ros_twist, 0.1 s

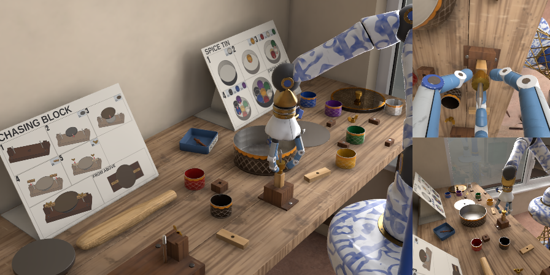R 444 86 121, 1 1 -100, -99 11 -1, 32, tips 0 -24 146, 21 12 146, -21 12 146. Base. Camera -612 959 941, 75 -45 -48, -52 -85 -1

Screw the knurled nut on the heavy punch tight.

twist: {linear: {x: 0.000, y: 0.000, z: 0.000}, angular: {x: 0.00, y: 0.00, z: 0.00}}
gripper: {position: 0.028}
thumb: {thumb_x: 0.000, thumb_y: 0.024, thumb_z: 0.000}
index: {index_x: -0.021, index_y: -0.015, index_z: 0.001}
middle: {middle_x: 0.027, middle_y: -0.008, middle_z: 0.000}
cmd_vel: {linear: {x: 0.000, y: 0.000}, angular: {z: 0.00}}
